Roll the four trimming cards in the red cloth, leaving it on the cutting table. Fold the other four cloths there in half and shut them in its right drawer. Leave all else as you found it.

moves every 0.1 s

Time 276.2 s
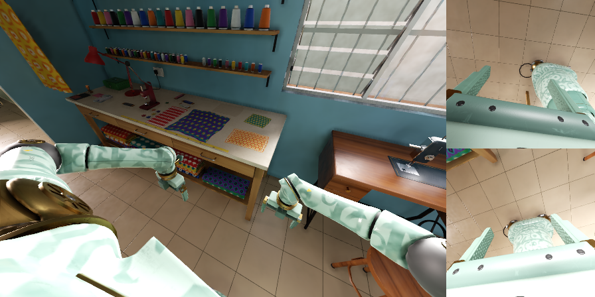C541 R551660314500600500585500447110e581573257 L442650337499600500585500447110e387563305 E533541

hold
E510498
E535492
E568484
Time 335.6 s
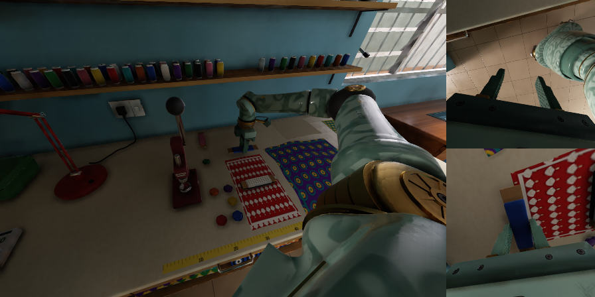C540 R519614377500600501522501402034e578541335 L414597222501600500599499483059e381555159 E455540

R511495462499497500500
R511495463499498500500
R511496465499498500500
R510497466
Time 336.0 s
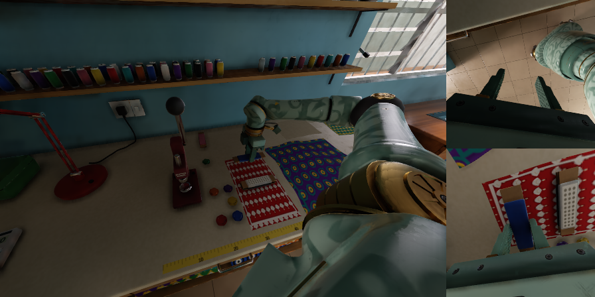C540 R524612359500600501526501404034e589544328 L414597222501600500599499483059e381555159 E455540

R510500469
R509502472
R508503473
R508503473
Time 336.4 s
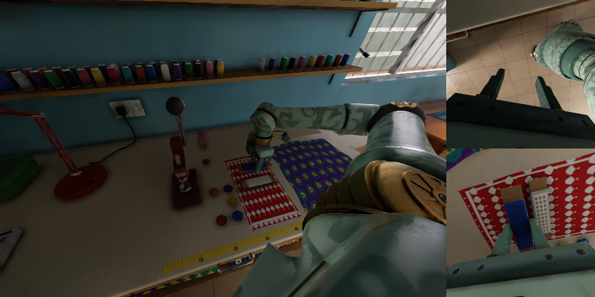C540 R528613346500600500527500404034e595546322 L414597222501600500599499483059e381555159 E455540

R509503473e512508485
R508503474
R504501484
hold
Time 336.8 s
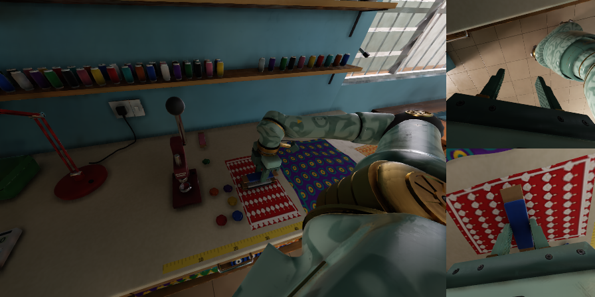C540 R531614337500600500527500404034e600549317 L414597222501600500599499483059e381555159 E455540

R500500500
hold
hold
hold
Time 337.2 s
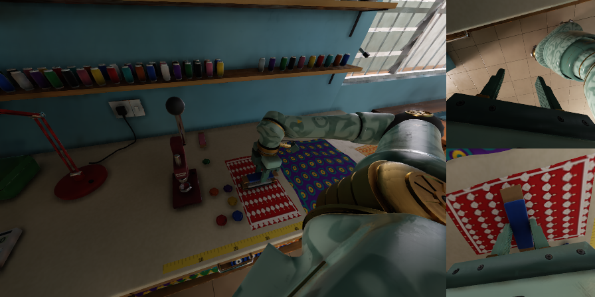C540 R531614337500600500527500404034e600549317 L414597222501600500599499483059e381555159 E455540

R500506500
R500512500501499500500
R500509500
hold
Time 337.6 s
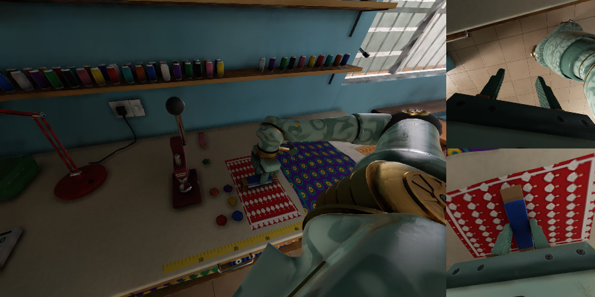C540 R531617337500600500527500404034e600549317 L414597222501600500599499483059e381555159 E455540

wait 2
R500500500
R501501500
R501502500
R500502500
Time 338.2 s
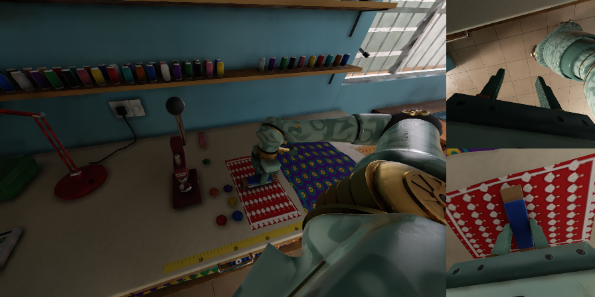C540 R531618337500600500527500404034e600549317 L414597222501600500599499483059e381555159 E455540

R500502500
R500502499
R500499500
hold
hold
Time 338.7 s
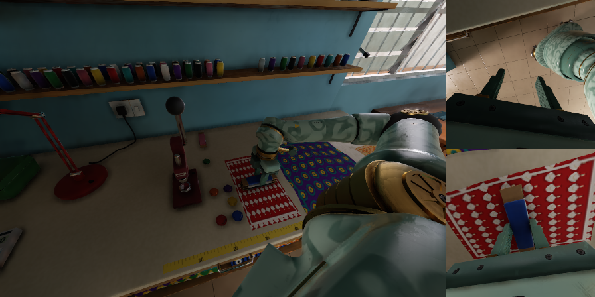C540 R531618337500600500527501404034e599549317 L414597222501600500599499483059e381555159 E455540

R500500499
hold
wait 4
R501499499500500500512
hold
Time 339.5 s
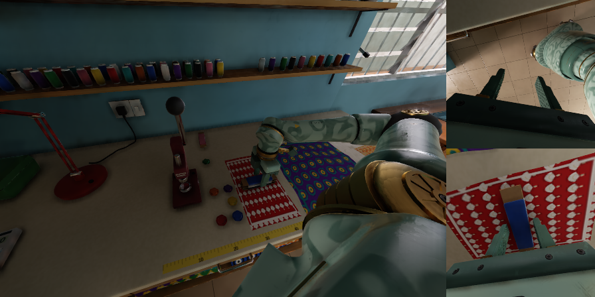C540 R531618337500600500527500404046e600549317 L414597222501600500599499483059e381555159 E455540

hold
R500500500
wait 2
R500493500500500500503
R499483501
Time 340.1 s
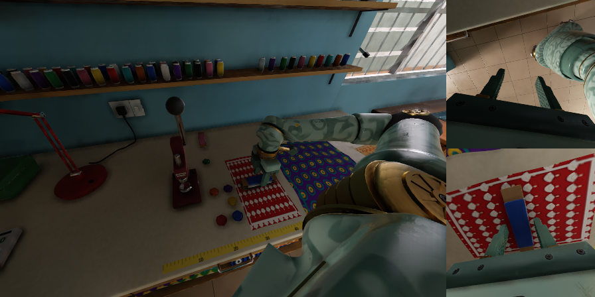C540 R531616337500600500527500404049e600548317 L414597222501600500599499483059e381555159 E455540

R497478503
R495480506501498500500
R491485513502493499500
R485491520503488499500
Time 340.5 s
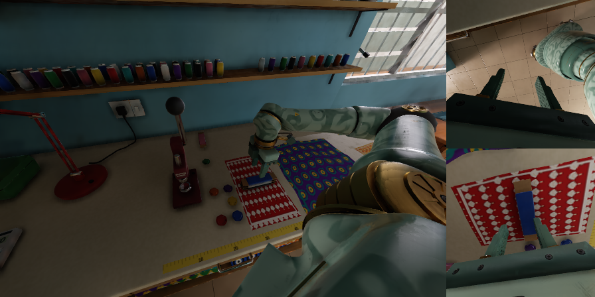C540 R528608341500600502534502406049e598547319 L414597222501600500599499483059e381555159 E455540

R481496524504485499503
R479498526504484499500
R479498527504484500500
R479499528505485500500
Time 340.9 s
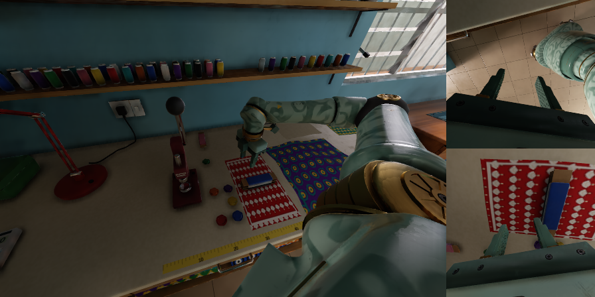C540 R519608353500600508555507417049e589544327 L414597222501600500599499483059e381555159 E455540

R478499529505485500500
R478498528505484499500
R478498527505484499500e477492514
R478499527505485500500e478491512
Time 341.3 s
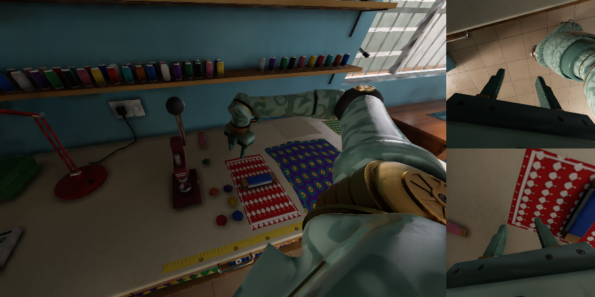C540 R510608363499599514572510431052e579541334 L414597222501600500599499483059e381555159 E455540

R479498528505485500500
R479499527504484500500
R479499525505485499503
R479500523506485498500
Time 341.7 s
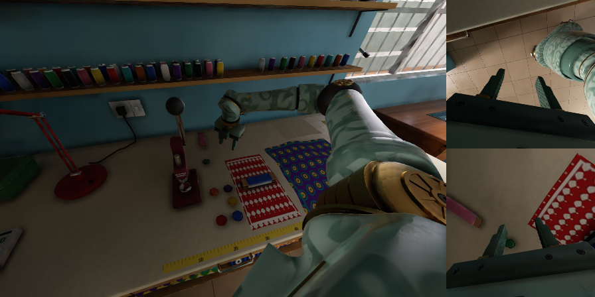C540 R499608376496598520587514453055e569539338 L414597222501600500599499483059e381555159 E455540

R480501521506485497500
R480502519506486497500
R480502518507486497500
R480502519507486497500
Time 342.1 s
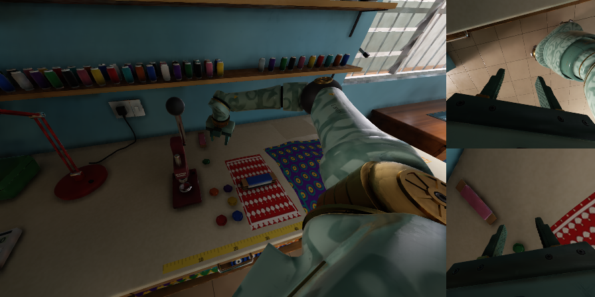C540 R490609385495596528596513474055e559538341 L414597222501600500599499483059e381555159 E455540

R480502519507486496500
R480502518507486496500
R480502518507486497500
R480502518507486497500
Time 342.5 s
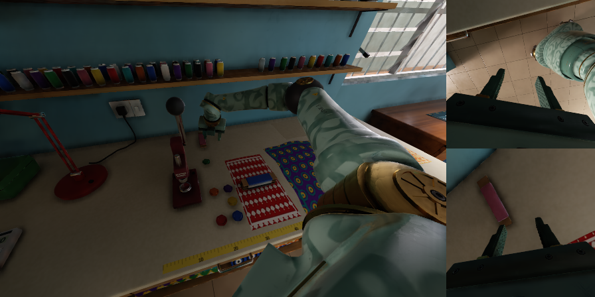C540 R481610393493593536600509496055e549539343 L414597222501600500599499483059e381555159 E455540

R480502518507485496503
R479502518507485496500
R479502518506486497500
R480502518506486497500
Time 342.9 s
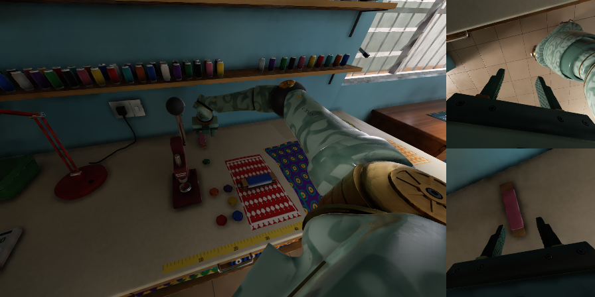C540 R473611400490590542599503516058e539541344 L414597222501600500599499483059e381555159 E455540

R485501514505489497500
R493500506503495499500
hold
hold
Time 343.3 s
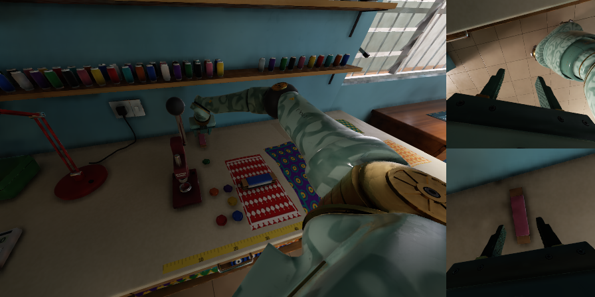C540 R469612404488588545596500527058e535542343 L414597222501600500599499483059e381555159 E455540

hold
R499508505500502500497
R497517510500503500495
R496521511500503500495
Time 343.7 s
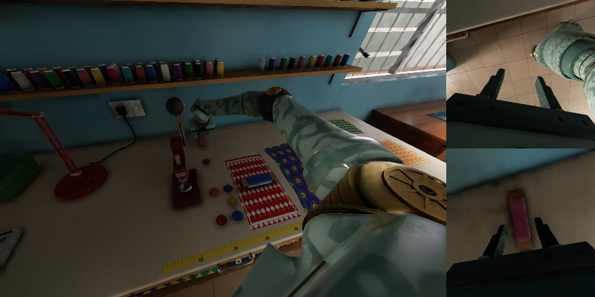C540 R468616406489589545597500524053e532545343 L414597222501600500599499483059e381555159 E455540

R497519510501503501500
R499511506
R500503502
R500499500500500500500
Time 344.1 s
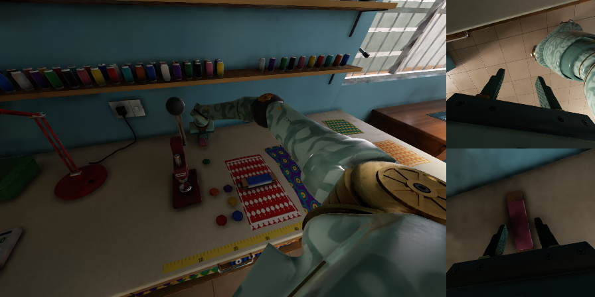C540 R467621409489588546598500522052e528549342 L414597222501600500599499483059e381555159 E455540

hold
hold
hold
R501501501
R500502501
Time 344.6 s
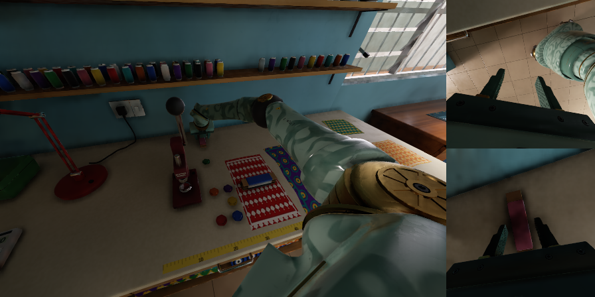C540 R467622409490588546598500522052e527549342 L414597222501600500599499483059e381555159 E455540

R500503501
R500503501
R500503501
R500503501
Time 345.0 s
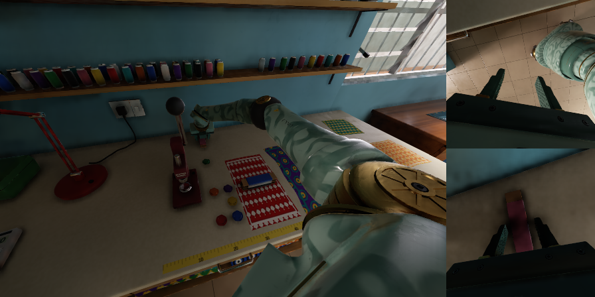C540 R467623410490588546598500522052e526550342 L414597222501600500599499483059e381555159 E455540

R500503501
R500503501500500499500
hold
R500500500500500500500
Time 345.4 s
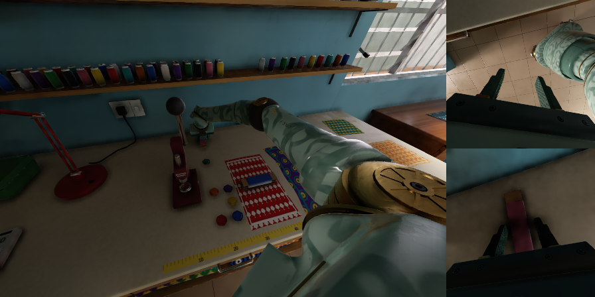C540 R467624410490588546598499522052e525551342 L414597222501600500599499483059e381555159 E455540

hold
hold
R500499500500500500495
hold
R500499499500500500495
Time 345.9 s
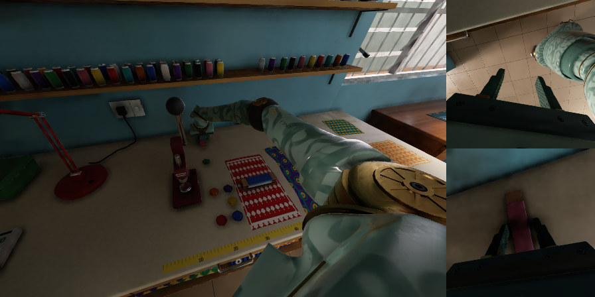C540 R467624410490588546598500522044e525551342 L414597222501600500599499483059e381555159 E455540

R501500499500500500495
R501499500500500500495
R500499500500500500495
R500499500500500500495
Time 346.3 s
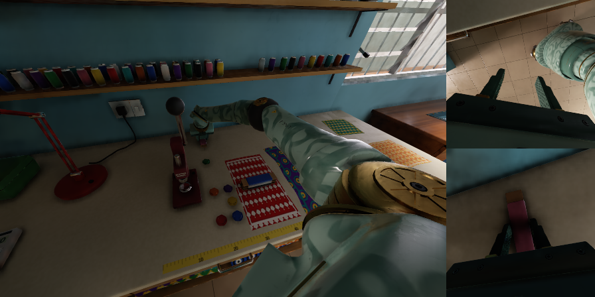C540 R467624410490588546598500522037e525551342 L414597222501600500599499483059e381555159 E455540

R500500500500500500495
R501500500500500500495
hold
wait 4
R502490494
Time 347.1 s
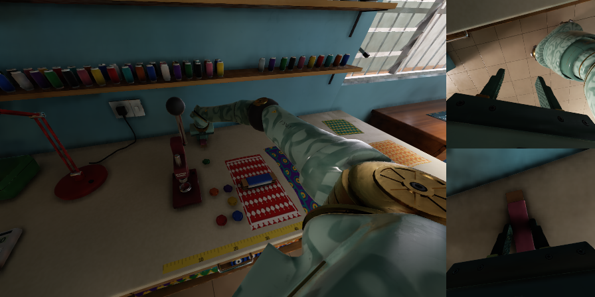C540 R467624411490588546598500522034e525551342 L414597222501600500599499483059e381555159 E455540

R505480489
R508477487500501500500
R510479486500503500500
R514485484500508500500
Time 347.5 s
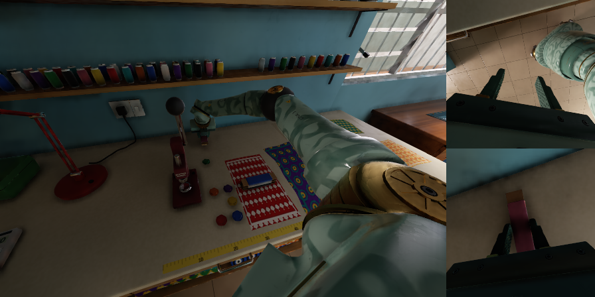C540 R470615405492588547598500518034e533544343 L414597222501600500599499483059e381555159 E455540

R519490482500513500500
R522492481499516500500
R523493480499517500500
R524494480500517500500
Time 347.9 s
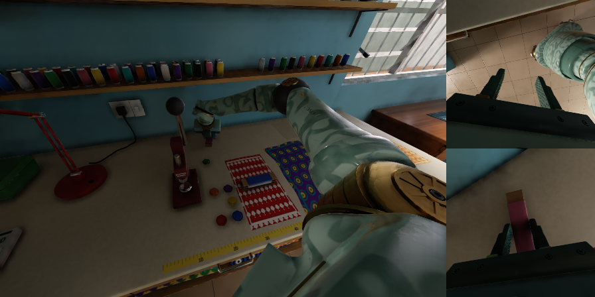C540 R480612396502588547600500495034e541539344 L414597222501600500599499483059e381555159 E455540

R524495480500516500500
R524495479500517500500e512491499
R524494479500517500500e513489498
R524494480499517500500e513493498
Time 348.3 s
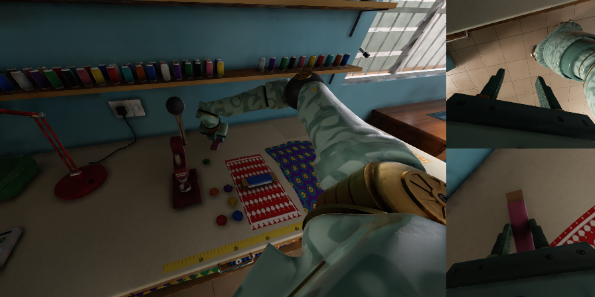C540 R489609388512588546597500474034e548535343 L414597222501600500599499483059e381555159 E455540

R524494479499517500500
R524495479499517500500
R523496478500516500500
R522497476500516499500
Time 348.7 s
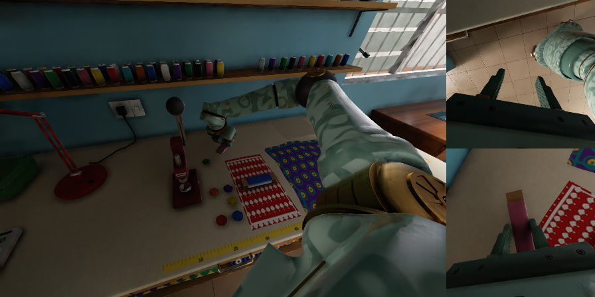C540 R501607378524588541586501449034e554534342 L414597222501600500599499483059e381555159 E455540

R522498475499516499500
R522500474499515500500
R521501473500515500500
R520501472500514500500
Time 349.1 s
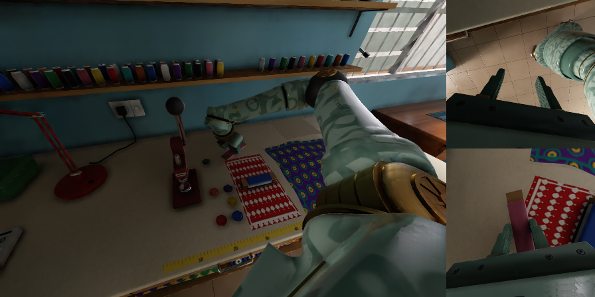C540 R510607367532588535572501431034e559534341 L414597222501600500599499483059e381555159 E455540

R520501471499514500500
R521501472499515500500
R520501472500515499500
R520501472500514499500
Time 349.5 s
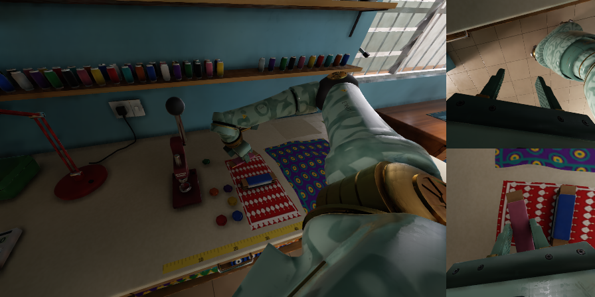C540 R519608354539588527556501417034e565535339 L414597222501600500599499483059e381555159 E455540

R520501472499514500500
R520501472499515500500
R520501471499515500500
R520501471500514500500
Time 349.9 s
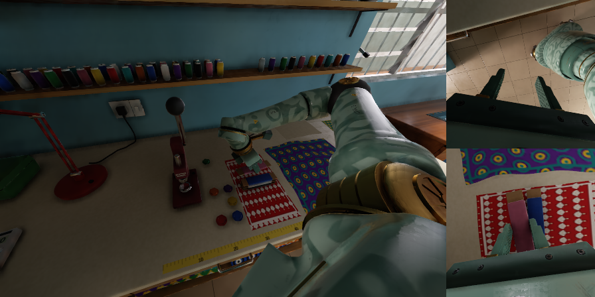C540 R527608342543588517536501407034e572537337 L414597222501600500599499483059e381555159 E455540

R518501474500513500500
R511500484499509499500
R504500495
R500500499500500500500
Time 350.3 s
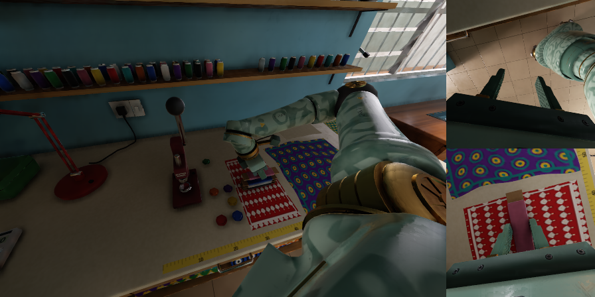C540 R531608337546588512526500404034e576539335 L414597222501600500599499483059e381555159 E455540

hold
hold
R500508500
R500515501
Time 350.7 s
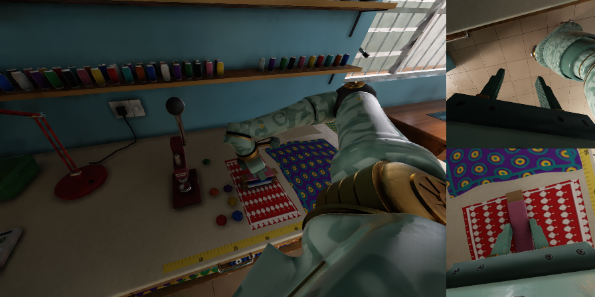C540 R531610337545588513527500404034e575539336 L414597222501600500599499483059e381555159 E455540

R501512500
hold
hold
R500499500
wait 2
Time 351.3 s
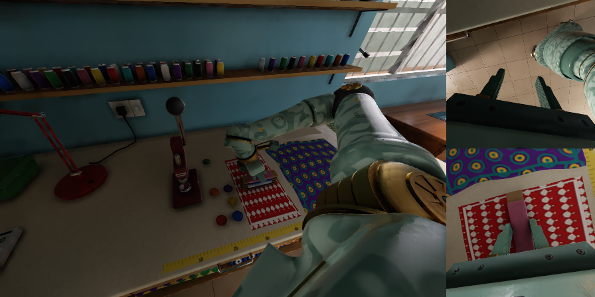C540 R531613337545588513527500404034e575540336 L414597222501600500599499483059e381555159 E455540

R500500500
R500501500
R500501500
R500502500
hold
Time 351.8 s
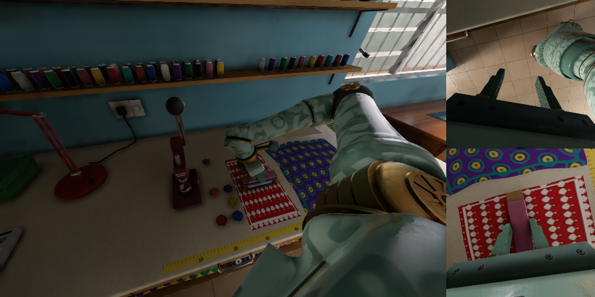C540 R531614337545588513527500404034e575541336 L414597222501600500599499483059e381555159 E455540

R501502499
R500499500
R500499500
hold
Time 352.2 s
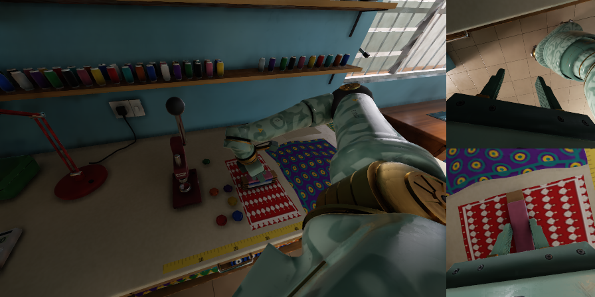C540 R531614337545588513527500404034e574541336 L414597222501600500599499483059e381555159 E455540

hold
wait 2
R501499499
hold
hold
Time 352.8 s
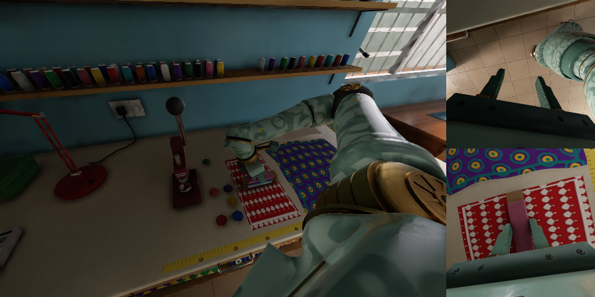C540 R531614337545588513527500404034e575541336 L414597222501600500599499483059e381555159 E455540

hold
R500500500500500500512
hold
R500499500
hold
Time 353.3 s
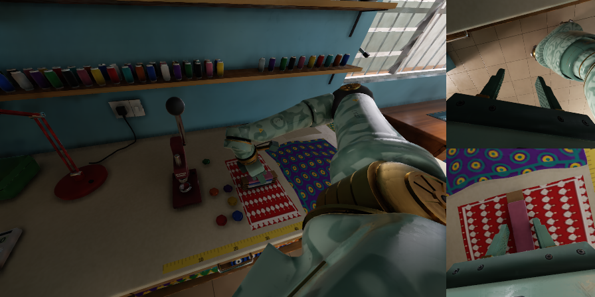C540 R531614337545588513527500404046e575541336 L414597222501600500599499483059e381555159 E455540

hold
hold
R499494500500500500503
R497484500
R495480504499501502500
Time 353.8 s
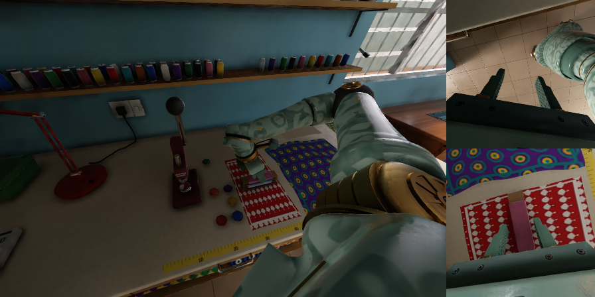C540 R531610337545588513527500404049e575540336 L414597222501600500599499483059e381555159 E455540

R494483509498501505500
R494490516497500509497
R494496522496500513500
R494501526496500515500
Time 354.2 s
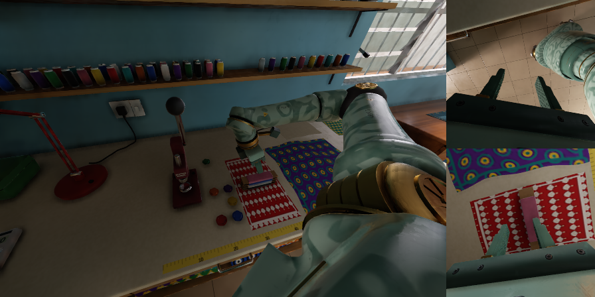C540 R528606344533594508526499403046e580540333 L414597222501600500599499483059e381555159 E455540

R493503529496500517500
R493507531497500516495
R492511533498500513500
R491516535498500511497
